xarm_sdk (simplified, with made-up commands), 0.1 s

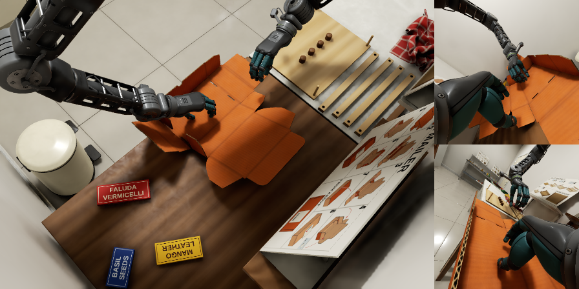R 60 -114 27, 10 32 -94, 16 93 33, 39, tips 15 20 125, 21 74 126, 4 75 125, -13 75 121. L 70 103 97, 36 -37 -86, -13 89 -44, 48, tips 15 -15 125, 21 -78 126, 4 -79 126, -12 -79 122. Base. Camera 580 -443 1079, -34 27 -90, 53 84 5
right.set_servo_cartesian([60.3, -114.1, 27.1, 160.8, 2.6, 169.4])
right.set_gripper_position(347)
right.move_thumb(15.0, 20.3, 124.8)
right.move_index(20.9, 74.3, 125.6)
right.move_middle(4.1, 74.8, 125.1)
right.move_ring(-12.6, 75.2, 121.3)
left.set_servo_cartesian([69.8, 102.9, 97.0, -152.8, 15.9, -163.6])
left.set_gripper_position(427)
left.move_thumb(14.7, -15.3, 124.8)
left.move_index(20.9, -78.3, 125.9)
left.move_middle(4.1, -78.8, 125.5)
left.move_ring(-12.3, -79.1, 121.9)
base.move(0.0, 0.0, 0.0)

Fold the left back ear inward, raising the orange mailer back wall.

right.set_servo_cartesian([61.1, -115.4, 20.6, 160.5, 2.8, 169.4])
right.set_gripper_position(443)
right.move_thumb(14.0, 9.9, 125.6)
right.move_index(20.9, 74.6, 124.9)
right.move_middle(4.1, 74.9, 125.1)
right.move_ring(-12.6, 75.3, 121.1)
left.set_servo_cartesian([92.6, 100.4, 70.4, -151.0, 18.0, -166.6])
left.set_gripper_position(442)
left.move_thumb(14.7, -15.2, 124.8)
left.move_middle(4.1, -79.6, 125.5)
left.move_ring(-12.3, -79.5, 121.9)
